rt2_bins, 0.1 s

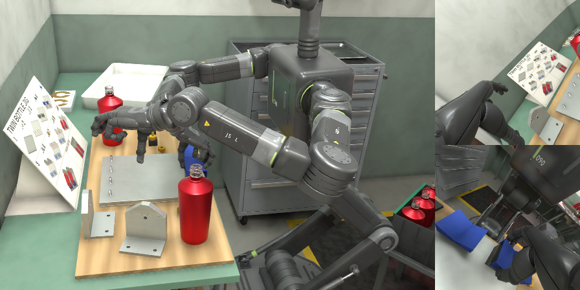R 358 44 86, 3 0 -100, -100 -5 -3, 52, tips 16 12 125, 24 79 126, 6 79 125, -10 43 56, -22 42 51. L 573 281 287, 36 -22 -91, -78 46 -42, 96, tips 16 12 123, 24 -105 124, 6 -106 125, -10 -40 66, -21 -39 60. Base. Camera 545 1196 762, -19 -87 -46, -98 19 5

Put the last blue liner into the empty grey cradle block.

0 128 128 127 128 131 128 156 128 128 128 128 128 128 128 128 128 128 128 128 128 128 128 128 128 128 128 128 128 0 128 128 128 128 128 128 128 128 128 128 128 128 128 128 128 128 128 128
